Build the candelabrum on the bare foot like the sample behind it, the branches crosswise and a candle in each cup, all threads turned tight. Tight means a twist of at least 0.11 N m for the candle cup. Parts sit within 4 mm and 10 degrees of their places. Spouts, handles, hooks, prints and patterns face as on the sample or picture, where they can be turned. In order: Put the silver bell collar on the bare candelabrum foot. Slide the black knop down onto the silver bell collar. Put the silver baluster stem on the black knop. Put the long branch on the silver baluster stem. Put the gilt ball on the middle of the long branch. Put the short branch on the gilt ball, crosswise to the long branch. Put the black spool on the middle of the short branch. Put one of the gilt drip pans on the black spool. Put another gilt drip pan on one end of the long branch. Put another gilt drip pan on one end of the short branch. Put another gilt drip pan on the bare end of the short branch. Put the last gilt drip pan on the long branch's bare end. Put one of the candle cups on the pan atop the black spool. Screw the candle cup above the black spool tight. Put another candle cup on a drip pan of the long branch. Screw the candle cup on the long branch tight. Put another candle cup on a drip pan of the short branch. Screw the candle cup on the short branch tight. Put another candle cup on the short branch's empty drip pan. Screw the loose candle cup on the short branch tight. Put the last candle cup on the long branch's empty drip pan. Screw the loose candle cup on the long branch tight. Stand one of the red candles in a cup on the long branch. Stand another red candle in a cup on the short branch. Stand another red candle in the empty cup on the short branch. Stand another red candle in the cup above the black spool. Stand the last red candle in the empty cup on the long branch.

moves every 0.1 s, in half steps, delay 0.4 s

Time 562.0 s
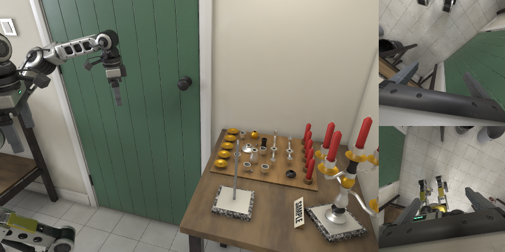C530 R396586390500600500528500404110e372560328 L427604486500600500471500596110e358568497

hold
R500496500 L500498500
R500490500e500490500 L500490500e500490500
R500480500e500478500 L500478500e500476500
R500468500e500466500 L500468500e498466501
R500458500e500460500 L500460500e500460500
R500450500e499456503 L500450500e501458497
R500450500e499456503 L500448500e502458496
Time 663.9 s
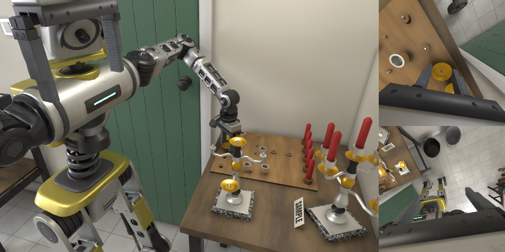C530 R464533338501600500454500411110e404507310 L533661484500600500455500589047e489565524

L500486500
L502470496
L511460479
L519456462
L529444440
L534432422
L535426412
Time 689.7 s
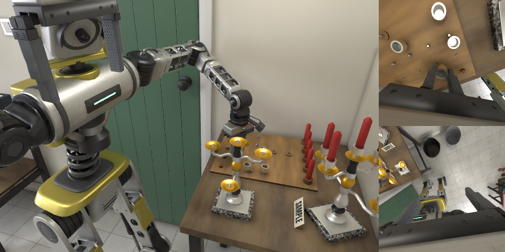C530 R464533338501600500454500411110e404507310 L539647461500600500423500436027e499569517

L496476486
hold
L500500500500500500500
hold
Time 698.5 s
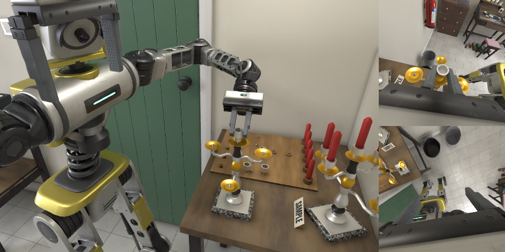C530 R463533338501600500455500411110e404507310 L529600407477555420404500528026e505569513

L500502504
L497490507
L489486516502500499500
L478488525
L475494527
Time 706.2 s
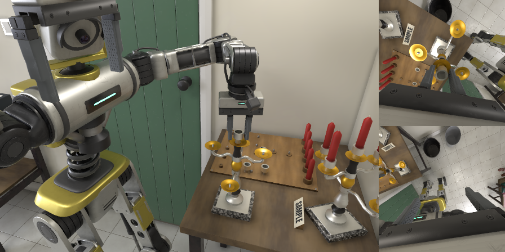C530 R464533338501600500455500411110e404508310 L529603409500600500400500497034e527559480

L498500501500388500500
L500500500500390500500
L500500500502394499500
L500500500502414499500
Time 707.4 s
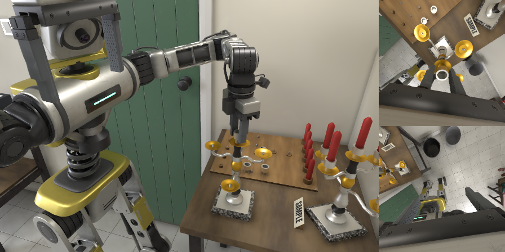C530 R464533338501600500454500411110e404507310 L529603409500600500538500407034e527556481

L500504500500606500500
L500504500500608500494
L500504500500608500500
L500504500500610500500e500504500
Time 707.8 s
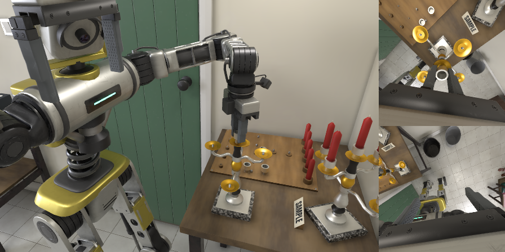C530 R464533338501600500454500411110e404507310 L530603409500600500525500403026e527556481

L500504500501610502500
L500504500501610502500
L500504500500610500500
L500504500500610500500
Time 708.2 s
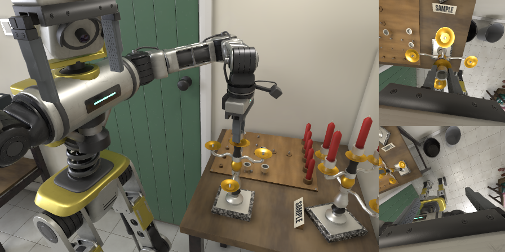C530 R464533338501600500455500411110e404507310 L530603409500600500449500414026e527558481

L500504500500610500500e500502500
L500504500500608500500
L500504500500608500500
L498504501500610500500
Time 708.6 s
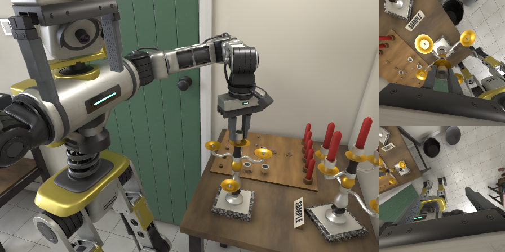C530 R464533338501600500455500411110e404507310 L530603409500600500402500478026e527559481

L498504501500610500500
L498504501500610500500
L498504501500610500500e500502500
L498504501500610500500
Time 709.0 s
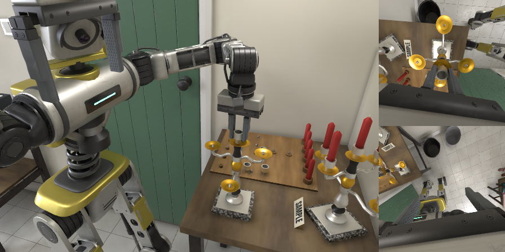C530 R464533338501600500455500411110e404507310 L530603409500600500416500555026e527560480

L498504501500610500500
L498504501500610500500
L498504501500610500500
L498504501500610500500e499502503
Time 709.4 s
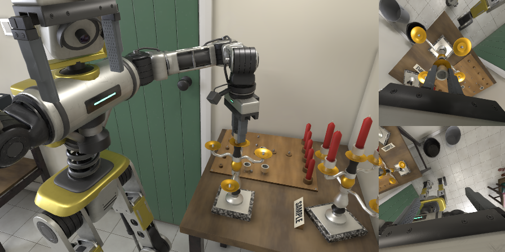C530 R464533338501600500455500411110e404507310 L530603409500600500482500598026e528561480

L498504501501608502500
L498504501501598502510
L498502501500550500508
L498500501500490500500
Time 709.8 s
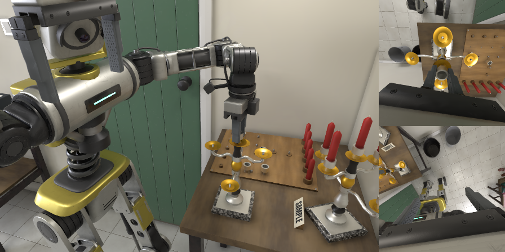C530 R464533338501600500454500411110e404507310 L530603409500600500567500575026e528562480

L500498500500438500500
L500498500500406500500
L502500499500392500500
L500500500500388500500e499490498
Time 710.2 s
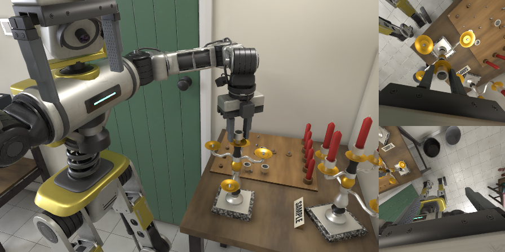C530 R464533338501600500455500411110e404507310 L529603409500600500595500531034e528563480

L500500500500388500500
L501500502500388500500
L500500500500388500500
L500500500500388500500
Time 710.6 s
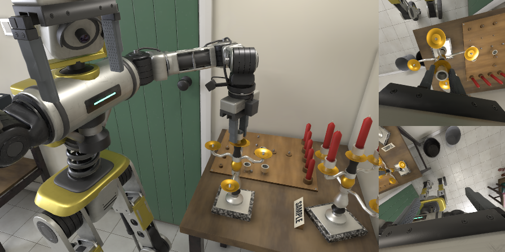C530 R464533338501600500454500411110e404507310 L529603409500600500561500579034e528563480

L500500500500390500500e499492503
L500500500500390500500
L500500500500390500500
L500502500500388500500
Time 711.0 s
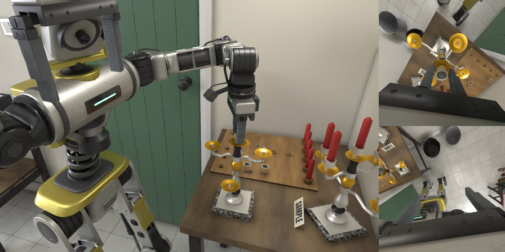C530 R464533338501600500455500411110e404508310 L530603409500600500482500598034e527561480

L500500500500388500500e498488501
L500500500500390500500
L500498500500390500500
L500500500500388500500
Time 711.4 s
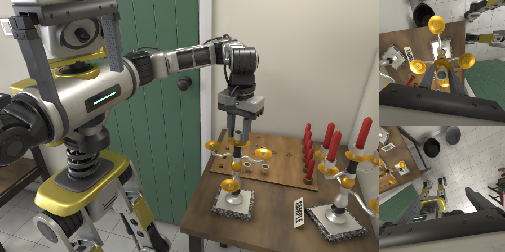C530 R464533338501600500455500411110e404507310 L530603409500600500416500555034e527560480

L500500500500388500500
L500500500500388500500
L500500500500390500500e498490501
L500500500500390500500
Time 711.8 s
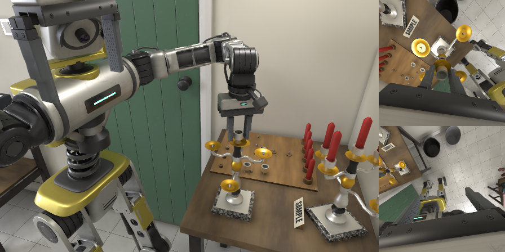C530 R464533338501600500454500411110e404507310 L530603409500600500403500476034e527558481

L500500500500388500500
L500500500500392500500
L500500500500414500500
L500500500500440500500
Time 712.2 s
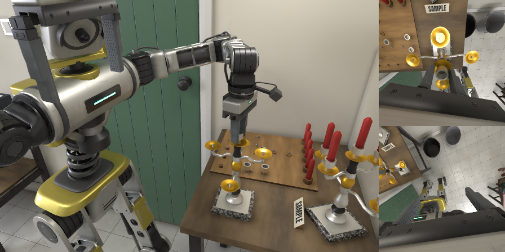C530 R464533338501600500455500411110e404507310 L530603409500600500452500412034e527557481

L500500500500468500500
hold
hold
L500502500500546500487e499494498
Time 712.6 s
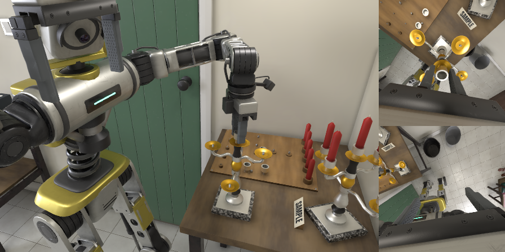C530 R464533338501600500455500411110e404507310 L530603409500600500525500403034e527557481

L500504500500590500500
L498502501502608499500
L498502501500610500500
L498502501500610500494
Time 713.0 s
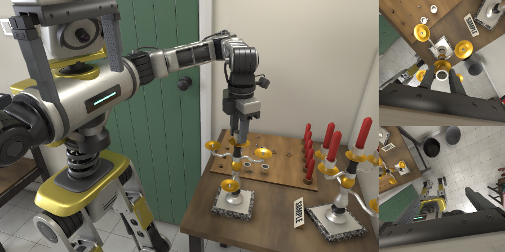C530 R464533338501600500455500411110e404507310 L530603409500600500538500408034e527557481

L498502501500608500500
L498502501500610500500
L498502501500610500500e500500500
L498502501500608500500
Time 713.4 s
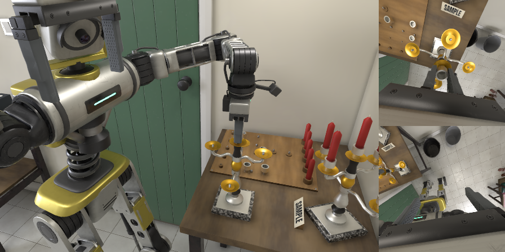C530 R464533338501600500454500411110e404508310 L530603409500600500467500405026e527557481

L498502501500608500500
L498502501500610500500
L498502501500610500500
L498502501500610500500
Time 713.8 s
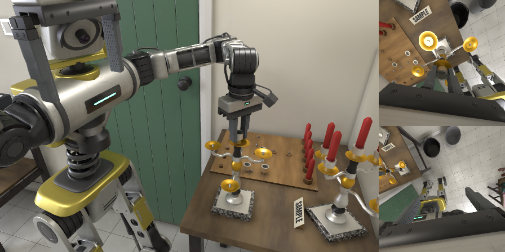C530 R464533338501600500455500411110e404507310 L530603409500600500409500458026e527558481

L498502501500610500500
L498502501500610500500e500502500
L498502501500608500500
L498502501500608500500
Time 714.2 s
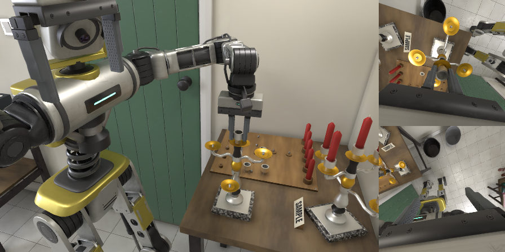C530 R464533338501600500454500411110e404507310 L530603409500600500407500536026e527560480

L500502500500610500500
L500502500500610500500
L498502501500610500500e499500503
L498502501500608500500
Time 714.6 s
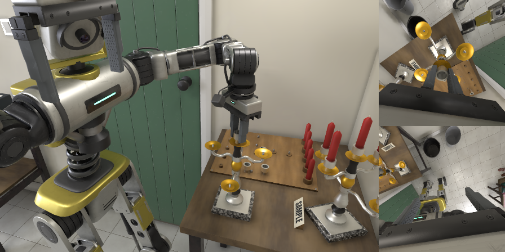C530 R464533338501600500454500411110e404507310 L530603409500600500462500592026e527561480

L498502501500608500500
L498502501500610500500
L500502500500600500510
L500500500500550500508
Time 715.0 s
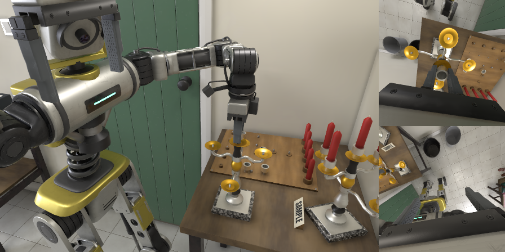C530 R464533338501600500455500411110e404507310 L530603409500600500541500591026e528562480

L500500500500490500500
L500498500500436500500
L500498500500404500500e499490506
L500500500500392500500
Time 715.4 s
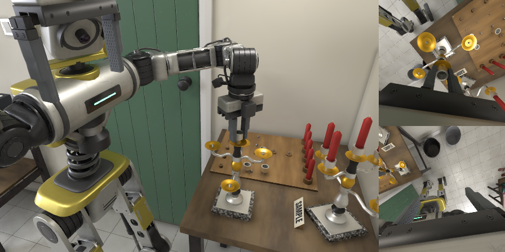C530 R464533338501600500454500411110e404507310 L530603409500600500593500536027e528563480

L500500500500390500500
L500500500500388500500
L500500500500388500500
L500500500500388500500e498488501
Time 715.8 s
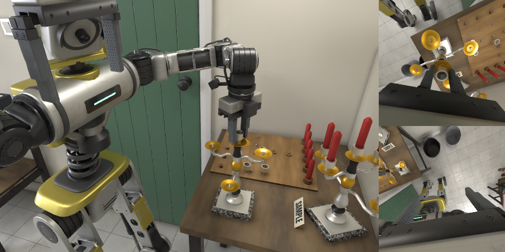C530 R464533338501600500455500411110e404507310 L530603409500600500575500566034e528562480

L500500500500388500500
L500498500500388500500
L500500500500390500500
L500500500500390500500
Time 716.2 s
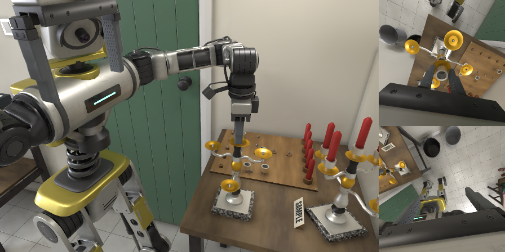C530 R464533338501600500454500411110e404507310 L529603409500600500502500600034e528562480

L500500500500388500500
L500500500500388500500
L500502500500390500500e498488501
L500500500500390500500
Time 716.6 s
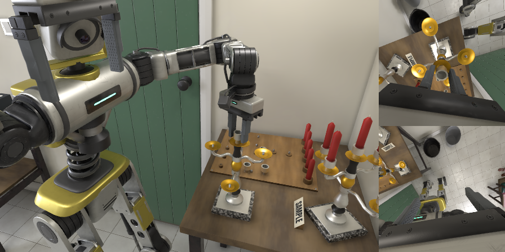C530 R464533338501600500454500411110e404508310 L529603409500600500428500570034e527560480

L500498500500388500500
L500500500500388500500
L500500500502388499500
L500500500502390499500
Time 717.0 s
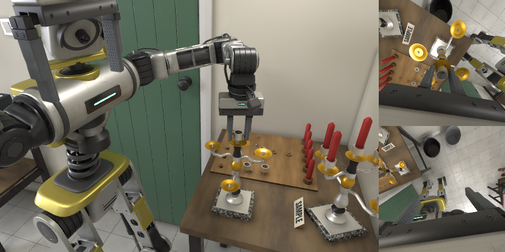C530 R464533338501600500455500411110e404507310 L529603409499600500400499495034e527559481

L500500500500390500500
L500500500500388500500e498488504
L500500500500392500500
L500500500500414500500
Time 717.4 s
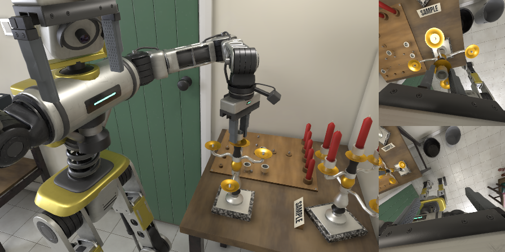C530 R464533338501600500454500411110e404507310 L530603409500600500436500423034e527558481

L500500500500440500500
L500500500500468500500
hold
hold
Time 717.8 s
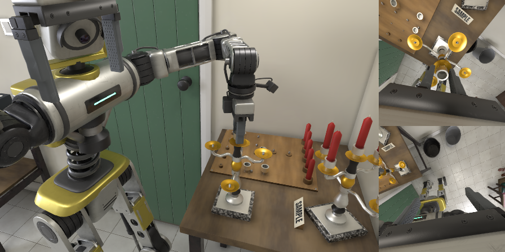C530 R464533338501600500454500411110e404507310 L530603409500600500512500401034e527556481

L500502500500546500487
L500502500500590500500
L500502500500608500500
L500502500500608500500
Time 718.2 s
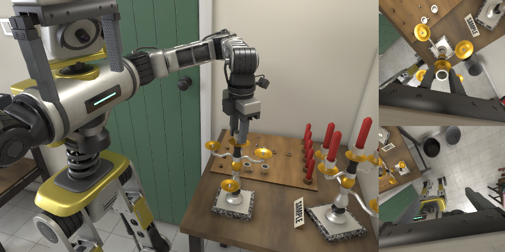C530 R464533338501600500454500411110e404507310 L529603409500600500539500408034e527556481

L500502500500610500500e500500500
L500502500500610500494
L500502500500610500500
L500502500500610500500
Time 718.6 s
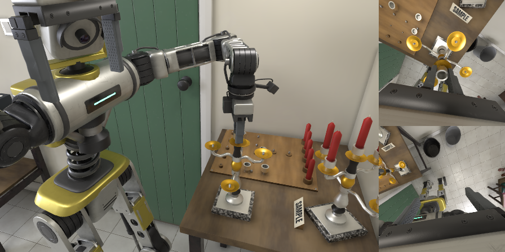C530 R464533338501600500454500411110e404507310 L529603409500600500488500401026e527557481

L500502500500608500500
L500502500500608500500
L500502500500610500500e500500500
L500502500500610500500
